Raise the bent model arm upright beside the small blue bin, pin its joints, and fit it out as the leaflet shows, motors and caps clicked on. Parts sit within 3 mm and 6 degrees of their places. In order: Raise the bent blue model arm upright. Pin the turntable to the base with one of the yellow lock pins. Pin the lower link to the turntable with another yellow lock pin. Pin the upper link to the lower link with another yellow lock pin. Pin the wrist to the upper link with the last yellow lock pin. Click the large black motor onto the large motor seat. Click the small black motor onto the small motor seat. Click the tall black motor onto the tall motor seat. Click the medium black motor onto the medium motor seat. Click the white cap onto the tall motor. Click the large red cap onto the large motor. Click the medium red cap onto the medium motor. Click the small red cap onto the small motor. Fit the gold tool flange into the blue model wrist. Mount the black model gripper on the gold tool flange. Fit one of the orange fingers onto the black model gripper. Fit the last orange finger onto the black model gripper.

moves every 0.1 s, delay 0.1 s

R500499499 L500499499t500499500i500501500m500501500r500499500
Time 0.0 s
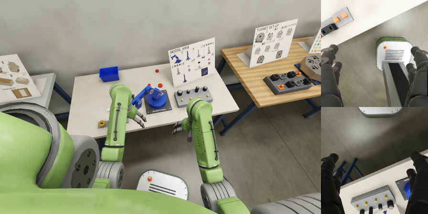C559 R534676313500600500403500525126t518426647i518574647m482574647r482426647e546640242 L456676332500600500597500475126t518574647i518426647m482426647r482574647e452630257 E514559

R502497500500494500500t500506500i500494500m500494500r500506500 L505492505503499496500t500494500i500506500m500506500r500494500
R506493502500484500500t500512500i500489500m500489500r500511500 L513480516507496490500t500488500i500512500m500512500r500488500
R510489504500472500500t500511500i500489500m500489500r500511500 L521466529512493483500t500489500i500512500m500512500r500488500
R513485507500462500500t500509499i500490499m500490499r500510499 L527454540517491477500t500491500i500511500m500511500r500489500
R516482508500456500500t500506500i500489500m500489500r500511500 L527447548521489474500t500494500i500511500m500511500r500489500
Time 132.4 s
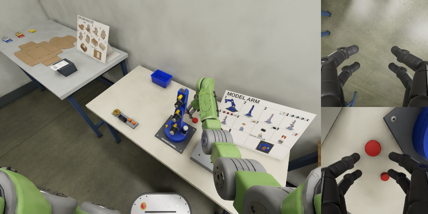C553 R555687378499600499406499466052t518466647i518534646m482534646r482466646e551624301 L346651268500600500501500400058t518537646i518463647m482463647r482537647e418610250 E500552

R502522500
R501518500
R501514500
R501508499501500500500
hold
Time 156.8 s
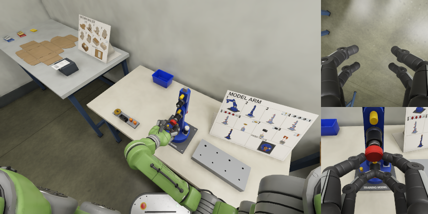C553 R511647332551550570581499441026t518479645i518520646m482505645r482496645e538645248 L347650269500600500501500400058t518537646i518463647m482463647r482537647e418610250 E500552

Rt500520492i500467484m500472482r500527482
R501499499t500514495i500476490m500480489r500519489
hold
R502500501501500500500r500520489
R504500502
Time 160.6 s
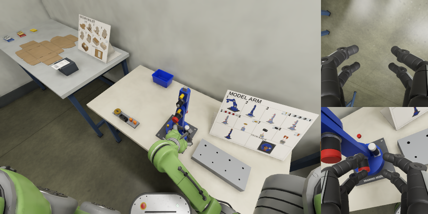C553 R526652323536571560558533426035t518474646i518524646m482523646r482476646e550646240 L346649269500600500501500400058t518537646i518463647m482463647r482537647e417610251 E500552

R536512512494524534500
R533512524493525533500
R532512533492526532500
R532512541491526530500
R532512547489526530500
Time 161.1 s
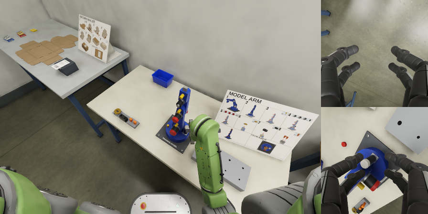C553 R543660333507592539494540408038t518473647i518526646m482527647r482473647e547647243 L346650269501600500501500400058t518537646i518463647m482463647r482537647e418610250 E500552

R531512550488526529500
R530512549488524528500
R525510539489520524500
R519508525492515518500
R510504511496508509500
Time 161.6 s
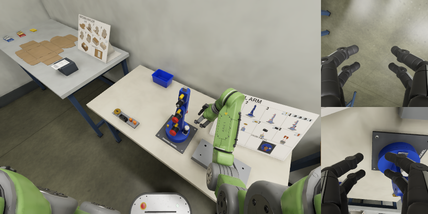C553 R556666356473594522445504417038t518473647i518527646m482527647r482473647e554642273 L346650268500600500501500400058t518537646i518463647m482463647r482537647e417610250 E500552

hold
hold
hold
hold
hold
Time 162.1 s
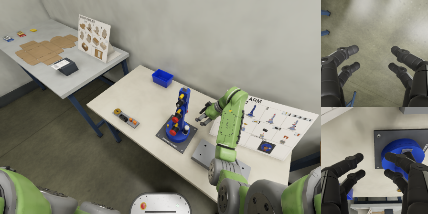C553 R557666358470593522441500419038t518473647i518527646m482527647r482473647e557640277 L346650268500600500501500400058t518537646i518463647m482463647r482537647e417610250 E500552

R500501500
R499501499
hold
hold
hold
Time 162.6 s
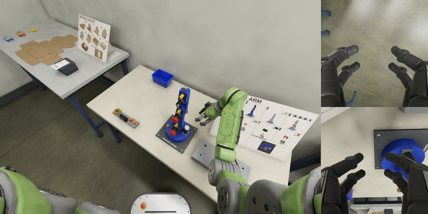C553 R557667358470593522442500419038t518473647i518527646m482527647r482473647e557641277 L346650268500600500501500400058t518537646i518463647m482463647r482537647e417610250 E500552

B503501500
B513505500
B527510500
B539515500
R498503505499500500500 B547518499
B549518499
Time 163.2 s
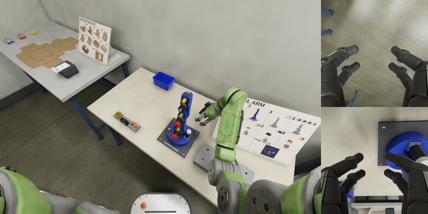C552 R557666359470593522441500419038t518473647i518527646m482527647r482473647e556641279 L346649269500600500501500400058t518537646i518463647m482463647r482537647e416610252 E500552

R500500501 B545517500
B536514500
B524509500
hold
hold
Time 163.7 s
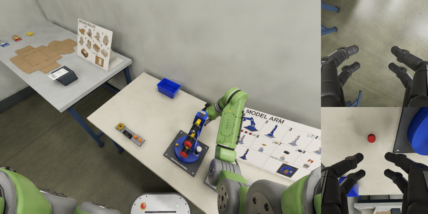C553 R558667356470593521441500419038t518473647i518527646m482527647r482473647e558640274 L347650267501600499501499400058t518537646i518463647m482463647r482537647e418609247 E500552

hold
hold
hold
hold
hold
